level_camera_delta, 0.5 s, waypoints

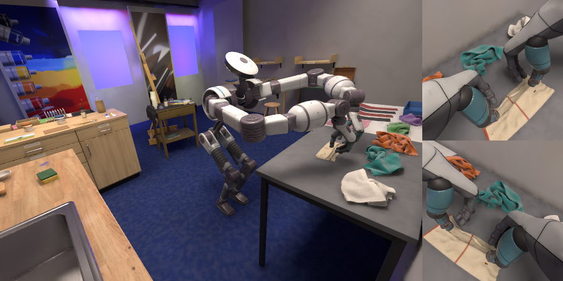R 665 540 986, -18 90 39, 72 40 -57, 14, tips 21 40 153, 30 75 155, 6 75 154. L 759 538 1073, -35 90 25, -44 -39 81, 14, tips 22 -41 153, 30 -74 154, 6 -75 154. Base. Camera 1407, -3 41 91, 100 8 0

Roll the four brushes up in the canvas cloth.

R518505489508505505499t500499500i499500500m500500499 L506504481506496506499t500500500i500499500m500499500
